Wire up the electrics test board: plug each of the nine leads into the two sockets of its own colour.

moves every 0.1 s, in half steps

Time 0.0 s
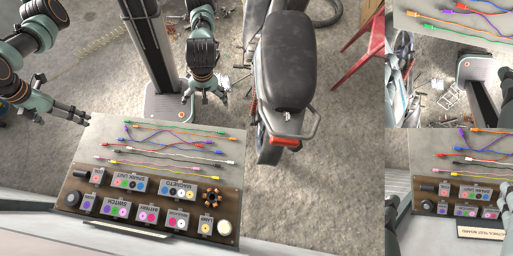C565 R392629315500600500600500501126t500425646i512574647m488574647e380597389 L499656343500600500400500499126t500575645i512426647m488426647e498620420

R499498503 L499498503
B502501503
B506503511
R499498503 B513506521
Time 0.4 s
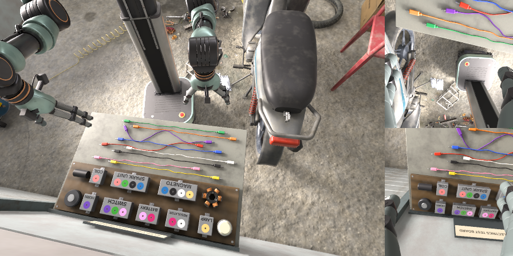C565 R395629313500600500600500503126t500425646i512574647m488574647e382597388 L502656344500600500400500497126t500575645i512426647m488426647e499620420

B520510532
B527514543
B532517553
B536519561
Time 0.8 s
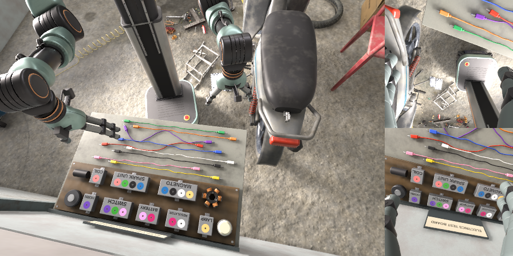C565 R422630299500600500599500516126t500425646i512574647m488574647e397597374 L524656344500600500401500484126t500575645i512426647m488426647e510620419

B539521566
B544524574
B546526577
B547527581
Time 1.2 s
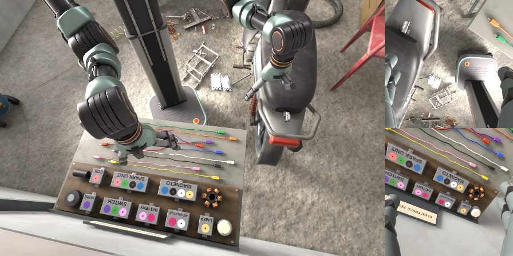C565 R462629288500600500594500534126t500425646i512574647m488574647e428597355 L554656351500600500406500466126t500575645i512426647m488426647e528620423

B548527582
B548527582
B547527581
B544525576
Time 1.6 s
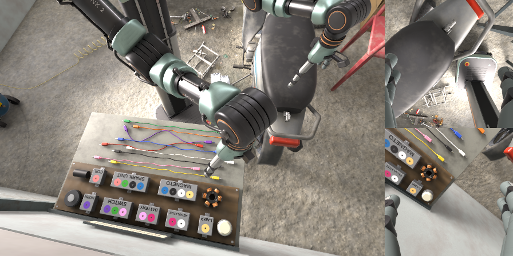C565 R523630285499600500582500558126t500425646i512574647m488574647e467597341 L595657370499600500418500442126t500575645i512426647m488426647e548620431

B542523572
B538521565
B534519558
B529515549
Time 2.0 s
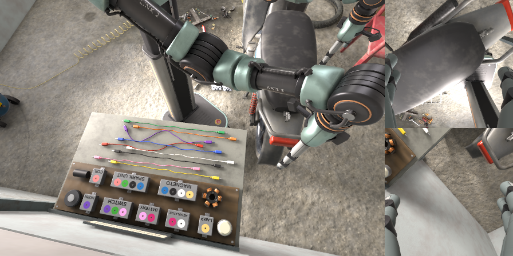C565 R565630293499600500570501572126t500425646i512574647m488574647e500597338 L620657390499600500430500428126t500575645i512426647m488426647e563620442

L496496500 B524511539
B518509530
B511506518
B504502508
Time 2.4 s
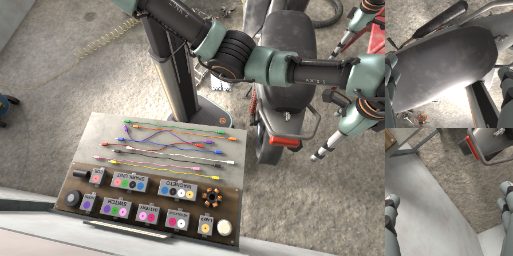C565 R581630298499600500564501577126t500425646i512574647m488574647e516597338 L629656399499600500436500423126t500575645i512426647m488426647e569620447

hold
hold
hold
hold
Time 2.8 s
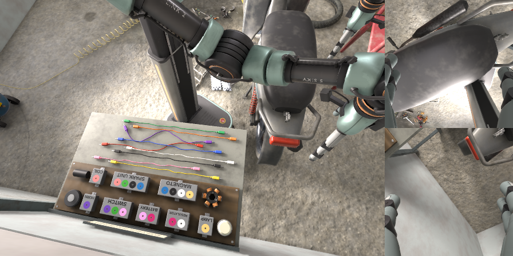C565 R580629298500600500564500577126t500425646i512574647m488574647e516597338 L627656399500600500436500423126t500575645i512426647m488426647e568620447

hold
hold
hold
hold
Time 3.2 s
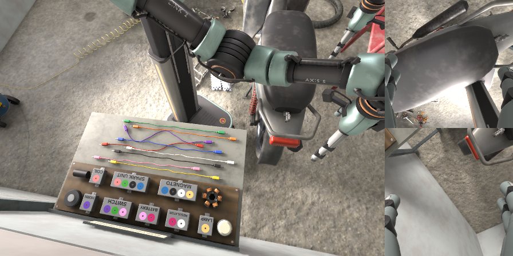C565 R581629298500600500564500577126t500425646i512574647m488574647e516597338 L628656399499600500436500423126t500575645i512426647m488426647e569620447

hold
hold
R489502500503502497500t500508500i500492500m500492500
R483506500505502491500t500512500i500488500m500488500
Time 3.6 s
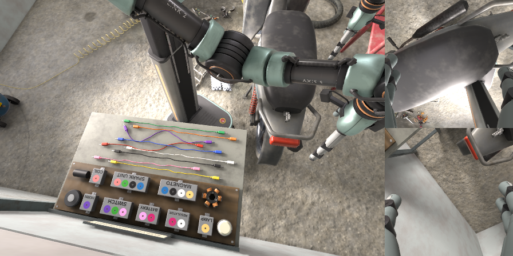C565 R579630298501600501564498576123t500429646i512569647m488569647e516598338 L628656399499600500436500423126t500575645i512426647m488426647e569620447

R476508499509504486500t500511500i500489500m500489500
R471510498515508479500t500509499i500490499m500490499
R467512498520512473500t500507500i500489500m500489500
R463516497523514470500t500506500i500489500m500489500
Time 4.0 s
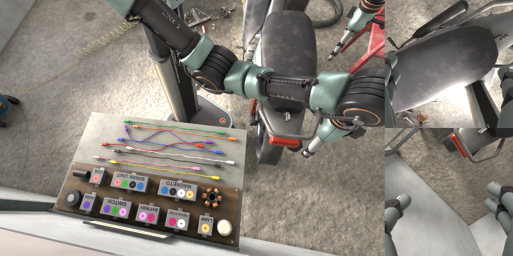C565 R575632298518598511567479571097t500441646i512555647m488555647e507606336 L628656399499600500436500423126t500575645i512426647m488426647e569620447

R461516498524514469500t500506500i500488500m500488500
R459518499526516468500t500507500i500489500m500489500
R458520502526516468500t500507500i500489500m500489500
R454522503527518470500t500508500i500488500m500488500
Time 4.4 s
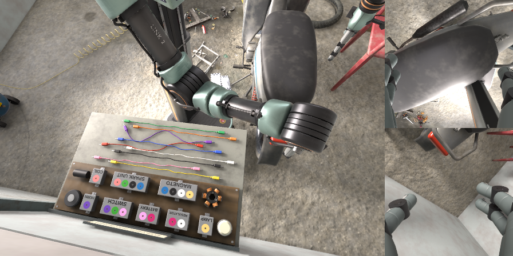C565 R567637298541588525567452557076t500449646i512542647m488542647e489617331 L628656399499600500436500423126t500575645i512426647m488426647e569620447

R448524505528520474500t500508500i500488500m500488500
R445526507530522473500t500509500i500488500m500488500
R439530509531526475500t500509500i500488500m500488500
R432534512532528479500t500509500i500493500m500493500
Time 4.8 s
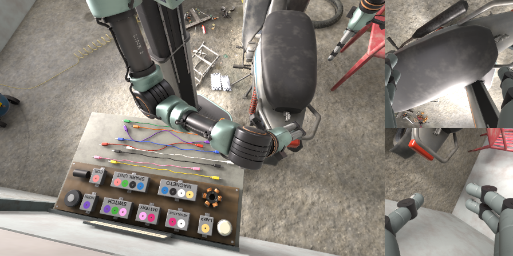C565 R557642300559574532565433536055t500458646i512530647m488530647e463623328 L628656399499600500436500423126t500575645i512426647m488426647e569620447

R426536514533530485500t500512500i500494500m500494500
R424538515531534490500t500512500i500496500m500496500
R424540519528536495500t500512500
R425538523525534499500t500507498i500493498m500493498
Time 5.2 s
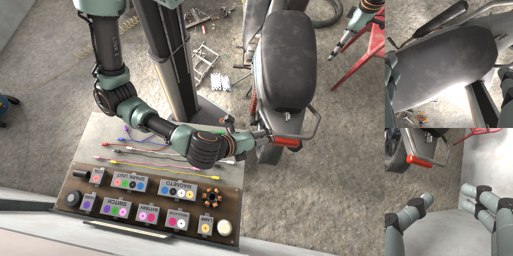C565 R540651303573561530564423501034t500473646i512524647m488524647e435622330 L628656399500600500436500423126t500575645i512426647m488426647e569620447

R428538524521534505500t500504500i500499500m500499500
R427540527519536510500t500502500
R430538530517538511500
R429540532515538511500
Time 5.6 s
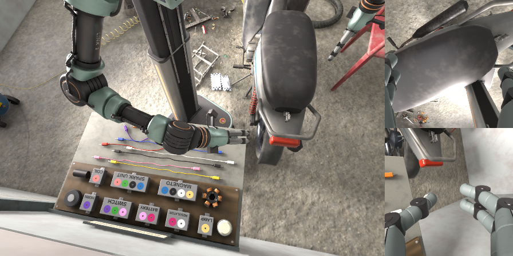C565 R525659309576562519565429473030t500476646i512522647m488522647e414615335 L628656399500600500436500423126t500575645i512426647m488426647e569620447

R430540534515538511500
R432542535517540511500
R434544534517542511500
R438548533518542508500
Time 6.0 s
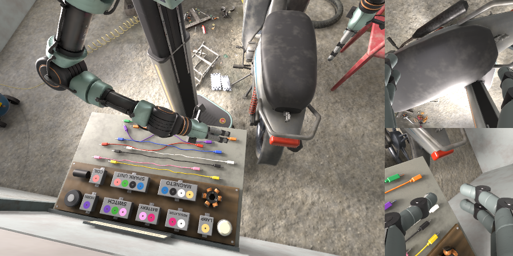C565 R511669315574567504558439446030t500476646i512523647m488523647e400607344 L628656399500600500436500423126t500575645i512426647m488426647e569620447

R442552533519542503500
R448558531522544500500
R455562528527544498500
R462566523530542495500
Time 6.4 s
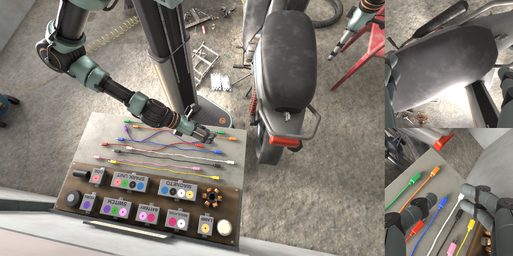C565 R501681321574567492536451421030t500476646i512523647m488523647e396605359 L628656399500600500436500423126t500575645i512426647m488426647e569620447

R474558517527536492500
R487546510520526492500
R493532505513514495500
R496522501506506498500
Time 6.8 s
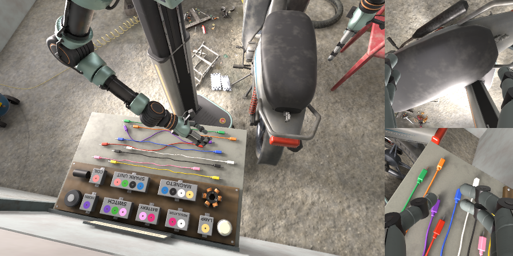C565 R498690323576564489521460411030t500476646i512523647m488523647e400608367 L628656399500600500436500423126t500575645i512426647m488426647e569620447

hold
R498502501
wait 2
R499500503
R499502503
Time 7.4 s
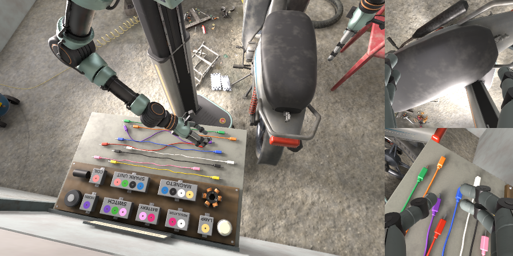C565 R498691323576564489520461410030t500476646i512523647m488523647e401609367 L628656399500600500436500423126t500575645i512426647m488426647e569620447

R500520504
R500538506
R501544508
R500538506
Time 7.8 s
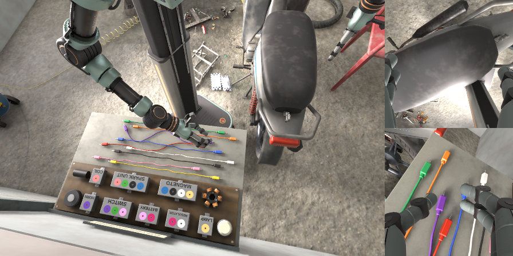C565 R499698324576564489520461410030t500476646i512523647m488523647e405612369 L628656399500600500436500423126t500575645i512426647m488426647e569620447

R500524504
hold
hold
hold
hold
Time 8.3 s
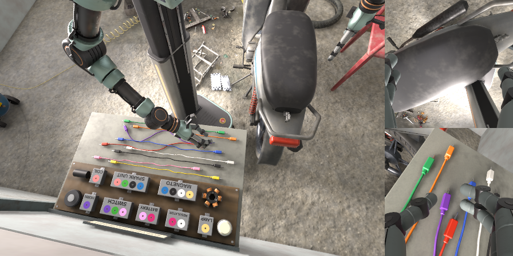C565 R499701324576564489520461410030t500476646i512523647m488523647e407613370 L628656399500600500436500423126t500575645i512426647m488426647e569620447

hold
R496498501
hold
hold
hold
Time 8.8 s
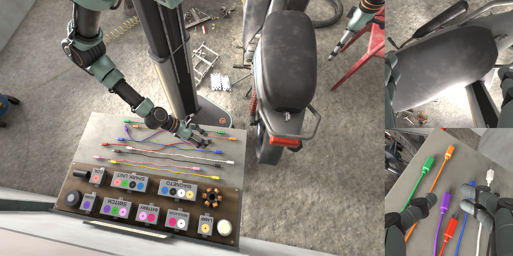C565 R498701324576564489520461410030t500476646i512523647m488523647e406613370 L628656399500600500436500423126t500575645i512426647m488426647e569620447

R500512500500498500500t500505500i500495500m500495500
R500522500500496500500
R502522499t500505500i500494500m500494500
R498516501t500505500i500494500m500494500
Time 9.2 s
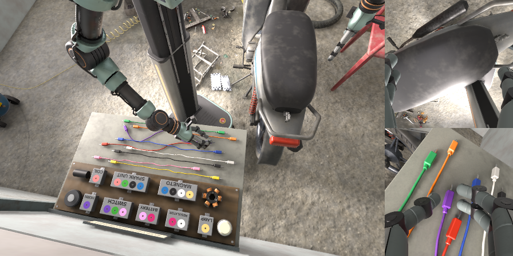C565 R499705324576564490522461411020t500481646i512518647m488518647e409615369 L628656399500600500436500423126t500575645i512426647m488426647e569620447

R498512501t500505500i500494500m500494500
R498508501t500505500i500494500m500494500
Rt500505500i500494500m500494500
R498504501t500504501i500494500m500494500
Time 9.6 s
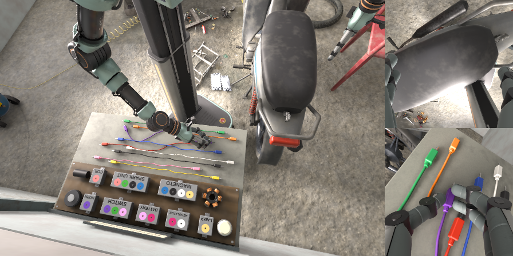C565 R499706324576564490521461411006t500488645i512511647m488512647e410616369 L628656399500600500436500423126t500575645i512426647m488426647e569620447

R497504499t500499501i500494500m500499500
R497504499i500494499m500499499
Rt500509495i500493496m500489495
Rt500520490i500486492m500480491
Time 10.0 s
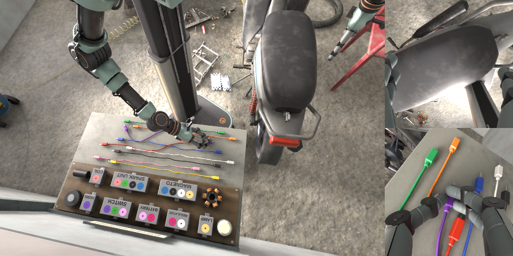C565 R499707324576564490522461411000t500490644i512503645m488512647e410616369 L628656399500600500436500423126t500575645i512426647m488426647e569620447

Rt500527484i500482489m500474487
Rt500523486i500486492
Rt500522487m500473486
hold
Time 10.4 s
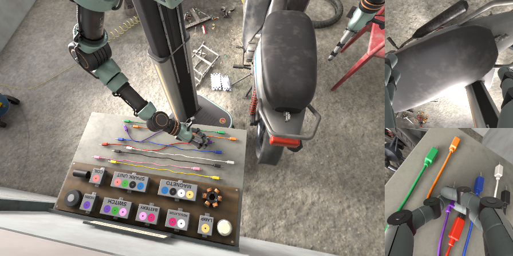C565 R499707324576564490522461411000t500494643i512498642m488512647e410616369 L628656399500600500436500423126t500575645i512426647m488426647e569620447

hold
R496484500500498500500m500472486
R492464497497494503500
R482442486489482511500t500519490i500491495m500474487
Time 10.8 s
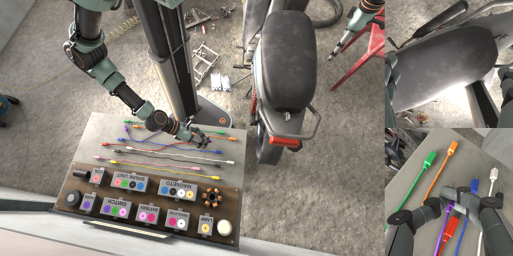C565 R498703324575565491524460411000t500494643i512498642m488512647e408614368 L628656399500600500436500423126t500575645i512426647m488426647e569620447

R466430474484470519500t500513494i500495498m500478490
R443430458480464531500t500507497i500499500m500483493
R426438447477466539500
R413446437475470546500t500509496
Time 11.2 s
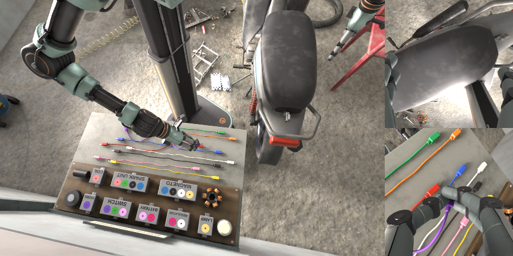C565 R485689314558581497556458428000t500492644i512499643m488512647e393600350 L628656399500600500436500423126t500575645i512426647m488426647e569620447

R408458435475476551500t500512494i500496498m500481492
R403468433476482554500t500516492i500493496m500478490
R401474434475490557500t500519490i500491495m500476488
R399478434476496559500t500521488i500489494m500474487
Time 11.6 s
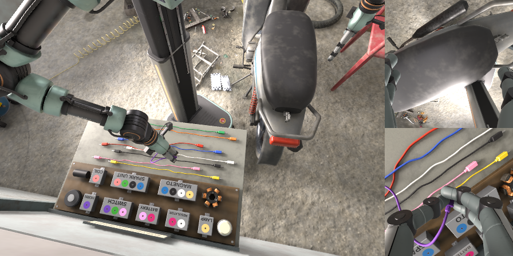C565 R464683300523596487577474442000t500493644i512498643m488512648e389578321 L628656398500600500436500423126t500575645i512426647m488426647e569620447

R397482435477500561500t500522487i500489493m500472485
R394484436478502560500
R390486438480506557500t500522487i500489494
R386488439483508554500
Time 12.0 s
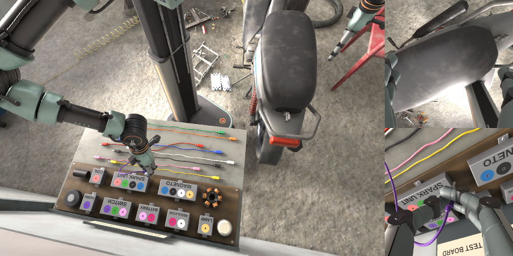C565 R444680288487596474582496443000t500493644i512497642m488512647e393571312 L628656399500600500436500423126t500575645i512426647m488426647e569620447

R385490442486508553500
R386490446488508547500
R383492447489506543500
R381496448490504536500t500519489i500491495m500473486
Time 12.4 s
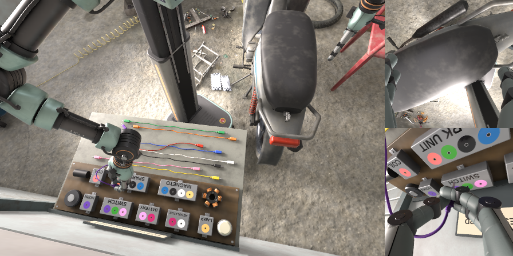C565 R416678274452581467576520438000t500493644i512497642m488512647e393574314 L628656399500600500436500423126t500575645i512426647m488426647e569620447

R383500453494500528500t500522488i500490494m500471485
R383508453495496519500t500519489i500491495m500473486
R386516456497492510500t500522488i500490494m500471485
R404526462499490503500t500519489i500491495m500473486
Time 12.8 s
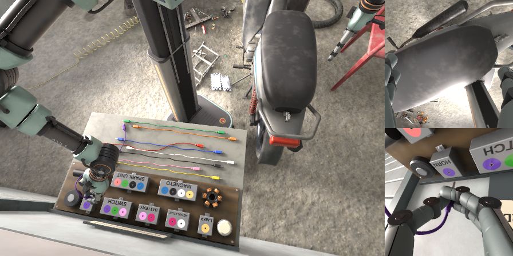C565 R394680265444574464575528440000t500493644i512497642m488512647e392571313 L628656398500600500436500423126t500575645i512426647m488426647e569620447

R424534470499490496500t500522488i500490494m500471485
R451536485500494494500m500471484
R473530491500496496500t500524485i500489493m500473486
R489518498i500490494m500474487
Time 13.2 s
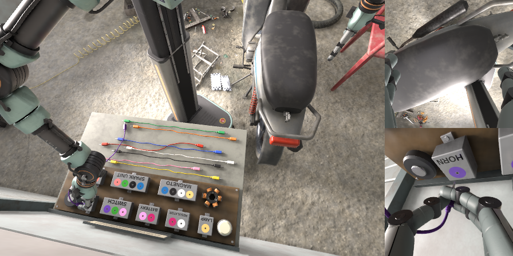C565 R382688260448576461579526444000t500493644i512497642m488512648e390576319 L627656399500600500436500423126t500575645i512426647m488426647e569620447

R498506501499498498500t500518490i500494496m500478490
Rt500512494i500498499m500483493
Rt500509496i500501500m500485494
R499498503i500499500
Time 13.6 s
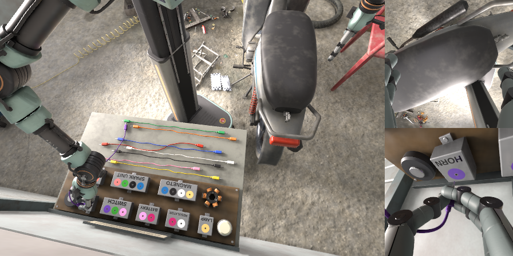C565 R382689260448576461579525444000t500493644i512499643m488513648e390577320 L628656398500600500436500423126t500575645i512426647m488426647e569620447

hold
hold
R501502504
R501506504
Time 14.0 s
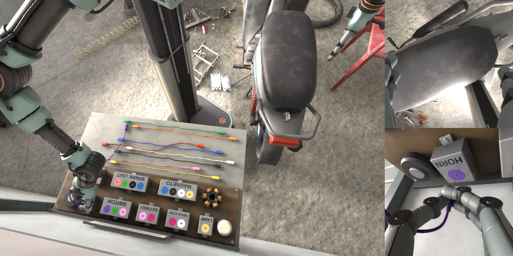C565 R382689260448576461579525444000t500493644i512499643m488513648e390578320 L628656398500600500436500423126t500575645i512426647m488426647e569620447

R501508504
R501508502
R499506503
R499506503
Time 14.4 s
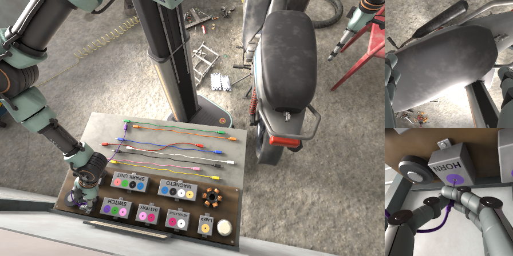C565 R382691260448576461579525444000t500493644i512499643m488513648e390581322 L628656398500600500436500423126t500575645i512426647m488426647e569620447

R499506503
R501506502
R501506502
R499506503
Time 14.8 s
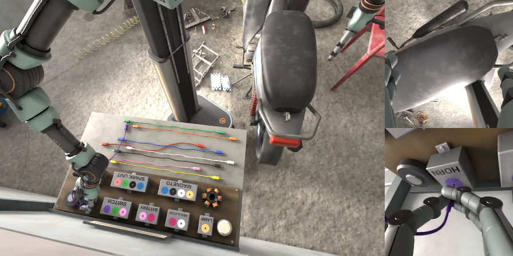C565 R382693260448576461579525444000t500493644i512499643m488512648e391584324 L628656399500600500436500423126t500575645i512426647m488426647e569620447

hold
R499500503
hold
hold
R499500503
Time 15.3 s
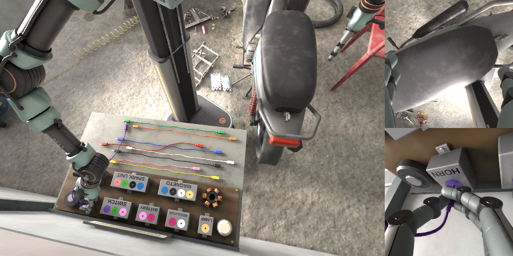C565 R382693260448576461579525444000t500493644i512499643m488512648e391585325 L628656399500600500436500423126t500575645i512426647m488426647e569620447

R499504503
R499508503
R499508503t500512494i500496498m500483493
R497510503t500515492i500494497m500480492
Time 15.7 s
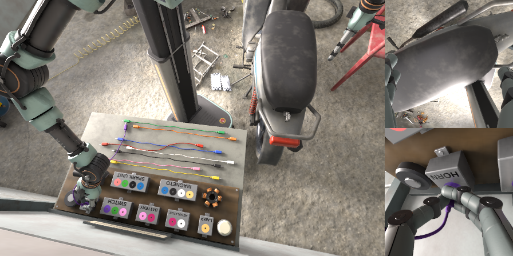C565 R383695260448576460579525444000t500493644i512499643m488512648e391586326 L628656399500600500436500423126t500575645i512426647m488426647e569620447

R494512502t500518490i500492496m500478490
R494512502t500520488i500491494m500476488
R495512504t500522486i500489493m500474487
R495514504t500524486i500488493m500473487
